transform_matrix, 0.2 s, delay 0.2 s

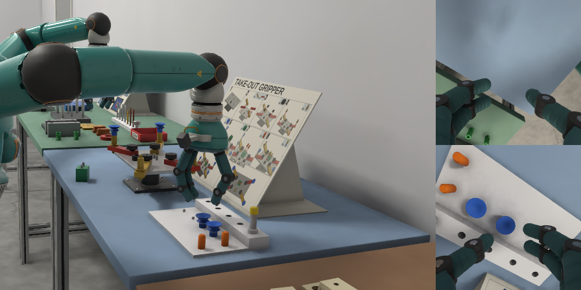R 533 -376 920, 0 1 -100, -69 72 0, 36, tips 0 -27 146, 12 26 147, -12 26 147. L 392 334 1005, 0 0 -100, -78 -63 0, 41, tips 0 30 145, 12 -29 146, -12 -29 146. Base. Camera 250 -1367 1217, 29 94 -19, 96 -29 5
right matrix: -0.723 -0.690 0.005 0.533 -0.690 0.723 0.006 -0.376 -0.007 0.001 -1.000 0.920; gripper: 0.036; thumb: 0.000 -0.027 0.146; index: 0.012 0.026 0.147; middle: -0.012 0.026 0.147
left matrix: 0.627 -0.779 -0.003 0.392 -0.779 -0.627 0.002 0.334 -0.004 0.001 -1.000 1.005; gripper: 0.041; thumb: 0.000 0.030 0.145; index: 0.012 -0.029 0.146; middle: -0.012 -0.029 0.146
base: 0.000 0.000 0.000

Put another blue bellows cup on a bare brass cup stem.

right matrix: -0.722 -0.692 0.006 0.533 -0.692 0.722 0.005 -0.384 -0.008 -0.001 -1.000 0.914; thumb: 0.000 -0.028 0.146; middle: -0.012 0.026 0.146
left matrix: 0.627 -0.779 -0.004 0.392 -0.779 -0.627 0.002 0.335 -0.004 0.002 -1.000 1.005; thumb: 0.000 0.029 0.146; middle: -0.012 -0.028 0.147
